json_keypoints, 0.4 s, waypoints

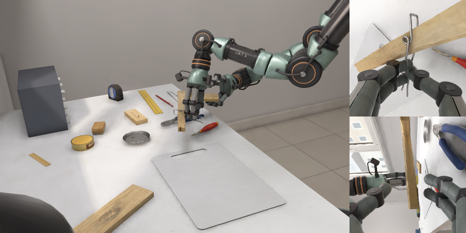R 565 89 851, 26 97 1, 0 1 -100, 46, tips 0 -32 146, 12 31 147, -12 31 147. L 553 309 853, 4 43 -90, -13 -89 -44, 0, tips 0 5 144, 12 -1 144, -12 -4 146. Camera 149 1296 1302, 39 -83 -39, -91 -41 -6
{"right": {"points": [534.2, -26.7, 849.7, 565.3, 88.9, 883.9, 565.4, 89.5, 817.5], "thumb": [0.0, -32.4, 145.7], "index": [11.5, 31.2, 146.6], "middle": [-11.5, 30.9, 147.1]}, "left": {"points": [547.7, 256.5, 961.4, 551.4, 299.6, 849.1, 553.9, 317.5, 857.8], "thumb": [0.0, 5.1, 144.5], "index": [11.5, -1.0, 144.3], "middle": [-11.5, -4.0, 145.7]}}

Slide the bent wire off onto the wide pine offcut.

{"right": {"points": [543.1, -21.1, 853.6, 576.8, 93.9, 887.7, 577.1, 94.3, 821.3], "thumb": [0.0, -32.3, 145.8], "index": [11.5, 31.3, 146.6], "middle": [-11.5, 31.9, 147.3]}, "left": {"points": [549.4, 244.3, 965.9, 555.9, 286.5, 853.3, 559.5, 304.2, 861.9], "thumb": [0.0, -11.1, 136.0], "index": [11.5, 17.0, 132.3], "middle": [-11.5, 7.2, 140.5]}}
